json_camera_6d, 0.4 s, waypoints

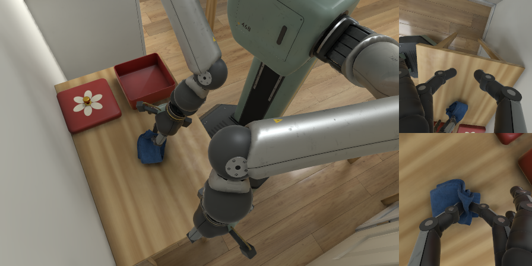R -134 6 821, -48 41 77, 3 -88 48, 2, tips 0 -9 145, 23 78 145, 0 10 146, -23 78 145. L 25 207 612, -7 48 87, -81 49 -33, 28, tips 0 23 145, 23 -99 133, 0 -23 147, -23 -99 133. Base. Camera 784, 7 -48 -87
{"right": {"position": [-0.134, 0.006, 0.821], "rotation": [-0.875, -0.255, -0.411, 0.029, -0.876, 0.481], "gripper": 0.002, "thumb": [0.000, -0.009, 0.145], "index": [0.023, 0.078, 0.145], "middle": [0.000, 0.010, 0.146], "ring": [-0.023, 0.078, 0.145]}, "left": {"position": [0.025, 0.207, 0.612], "rotation": [0.587, 0.729, -0.352, -0.806, 0.488, -0.334], "gripper": 0.028, "thumb": [0.000, 0.023, 0.145], "index": [0.023, -0.099, 0.133], "middle": [0.000, -0.023, 0.147], "ring": [-0.023, -0.099, 0.133]}, "base": [0.000, 0.000, 0.000]}

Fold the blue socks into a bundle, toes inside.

{"right": {"position": [-0.134, 0.006, 0.821], "rotation": [-0.875, -0.255, -0.411, 0.029, -0.876, 0.481], "gripper": 0.029, "thumb": [0.000, -0.025, 0.145], "index": [0.023, 0.099, 0.132], "middle": [0.000, 0.023, 0.147], "ring": [-0.023, 0.100, 0.131]}, "left": {"position": [0.025, 0.207, 0.612], "rotation": [0.587, 0.729, -0.352, -0.806, 0.488, -0.334], "gripper": 0.028, "thumb": [0.000, 0.023, 0.145], "index": [0.023, -0.102, 0.129], "middle": [0.000, -0.023, 0.147], "ring": [-0.023, -0.102, 0.129]}, "base": [0.000, 0.000, 0.000]}
